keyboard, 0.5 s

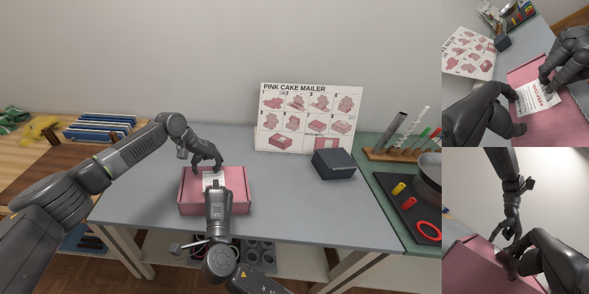R -23 519 376, -1 58 82, -1 -82 58, 0, tips 15 39 124, 24 49 125, 6 51 123, -10 43 56, -22 42 51. L -51 524 466, -8 100 -2, -96 -8 -27, 51, tips 15 -13 125, 24 -79 125, 7 -80 125, -10 -41 66, -21 -39 60. Base. Head -3 39. Camera 1381, 0 66 75, 100 0 0

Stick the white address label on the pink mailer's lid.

R> s1 L> d1 f2 s30 z2 middle -1 -1 0
